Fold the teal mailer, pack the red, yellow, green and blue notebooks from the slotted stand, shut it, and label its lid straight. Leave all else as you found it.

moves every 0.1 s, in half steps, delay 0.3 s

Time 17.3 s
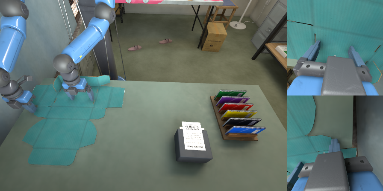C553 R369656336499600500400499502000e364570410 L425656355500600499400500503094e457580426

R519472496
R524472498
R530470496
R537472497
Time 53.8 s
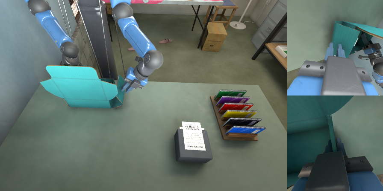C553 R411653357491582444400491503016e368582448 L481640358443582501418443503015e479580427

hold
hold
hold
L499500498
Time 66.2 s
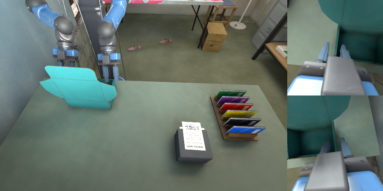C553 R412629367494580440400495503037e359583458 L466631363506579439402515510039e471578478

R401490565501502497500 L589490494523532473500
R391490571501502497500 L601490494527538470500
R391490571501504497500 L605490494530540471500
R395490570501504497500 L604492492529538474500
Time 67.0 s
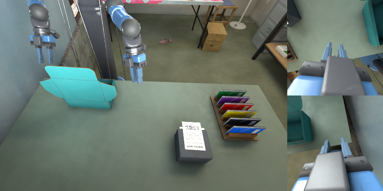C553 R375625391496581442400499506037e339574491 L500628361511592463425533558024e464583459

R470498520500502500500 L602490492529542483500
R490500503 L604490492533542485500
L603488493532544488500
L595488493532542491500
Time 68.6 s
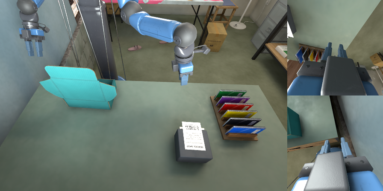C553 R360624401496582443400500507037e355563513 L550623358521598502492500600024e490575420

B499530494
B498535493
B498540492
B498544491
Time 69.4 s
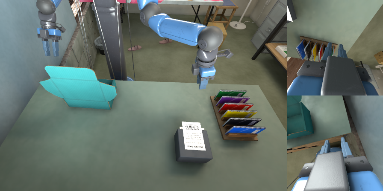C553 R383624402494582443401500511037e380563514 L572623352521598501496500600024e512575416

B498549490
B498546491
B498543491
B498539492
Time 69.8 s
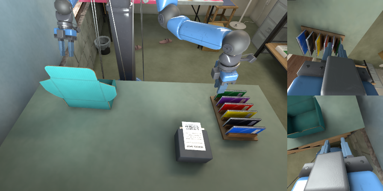C553 R404624403492582443401500514037e403563515 L591623346521598500499500600024e532575412

B499533493
B499527495
B499520496
B499514497
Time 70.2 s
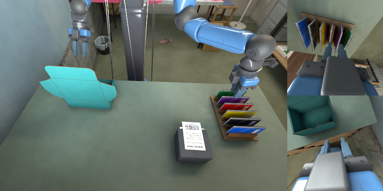C553 R421624402490582444401500517037e424563514 L606623340521598500502500600024e550575409

hold
hold
hold
hold
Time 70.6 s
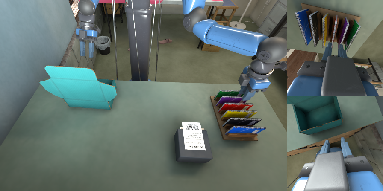C553 R428624402489582444402500518037e434563514 L613624338520598499503500600024e559575406

hold
hold
L505524501
L502540503
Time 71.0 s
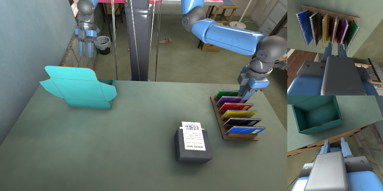C553 R427624402490582444402500518037e434563514 L612623338521598499503500600024e559575406

L499528503
hold
hold
hold
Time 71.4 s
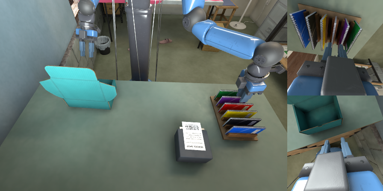C553 R428624402489582444402500518037e435563514 L613629339520598500503500600024e559576407

L500526488
L503554477
L502562483
L500554493
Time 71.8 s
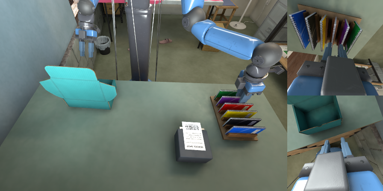C553 R428624402490582444402500518037e435563514 L613629338521598499503500600024e559576407

L500532500
hold
hold
hold
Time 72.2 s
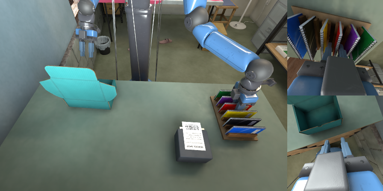C553 R428624402490582444402500518037e435563514 L613642335521598500503500600024e560574404

L500500500500500500484
hold
hold
hold
hold
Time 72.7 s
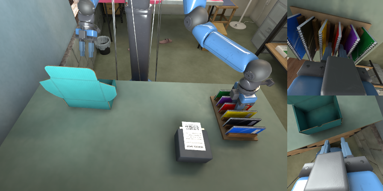C553 R428624402490582444402500518037e435563514 L613642335521598499503500600024e560574404

hold
hold
hold
hold
hold
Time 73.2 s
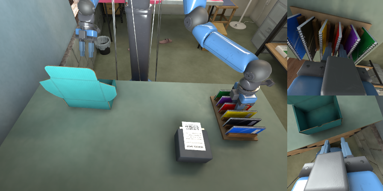C553 R428624402490582444402500518037e435563514 L613642335521598499503500600024e560574404

L500494500
L500470500
L500444500
L498418501
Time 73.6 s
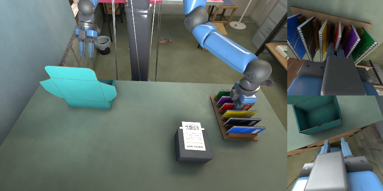C553 R428624402490582444402500518037e435563514 L613642335521598499503500600012e560574404

L489404502
L452416505497500502500
L411440510490502503500
L385468516488502503500
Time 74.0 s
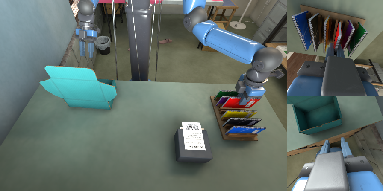C553 R428624402490582444402500518037e435563514 L613628335521598499503501600012e560575405

L374486518489500504500
L369496518489500504500
L369498518490500503500
L372500519493500504500
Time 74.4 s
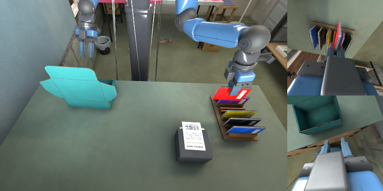C553 R428624402489582444402500518037e435563514 L593617338520598491504508600012e552579412

L373500516493500504500
L371502517495500503500
L370502520496500505500
L370502520496502505500
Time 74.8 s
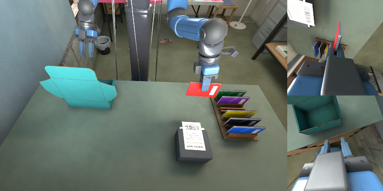C553 R428624402489582444402500518037e435563514 L564616342518597485503515599012e542582425

L370502520497502502500
L370504520
L370504520498500504500
L370504520498500504500
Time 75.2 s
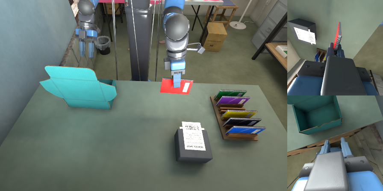C553 R428624402489582444402500518037e435563514 L536616346516597481504519598012e539583432

L370504520
L372504519498500501500
L372504519497500502500
L369506518497502502500
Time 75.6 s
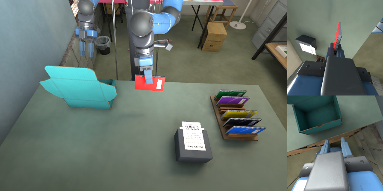C553 R428624402489582444402500518037e435563514 L508617351516597479503521598012e537583431

L368506517497502502500
L370508516496500500500
L371510513493500500500
L370512507488502500500
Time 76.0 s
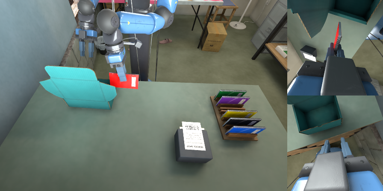C553 R428624402489582444402500518037e435563514 L479617355515596476504523597012e527581424

L375516501484502500500
L397520495480502498500
L424518489479502496500
L460512491
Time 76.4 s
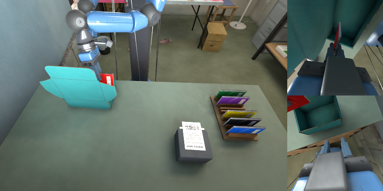C553 R428624402489582444402500518037e435563514 L451620357517594470505530595012e511576418

L488504495
L500500500498500501500
hold
hold
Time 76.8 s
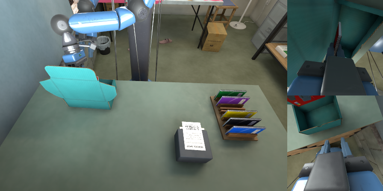C553 R427624402490582444402500518037e435563514 L438623355518590459506540591012e498570416

hold
hold
L497502499
hold
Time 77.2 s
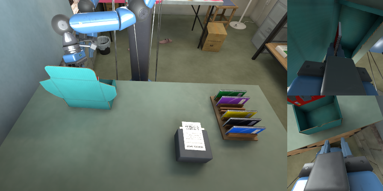C553 R428624402490582444402500518037e435563514 L438623355518589459506541591012e498570416

hold
hold
L500530493496500500500
L499564487491500501500
L498576485491500501500
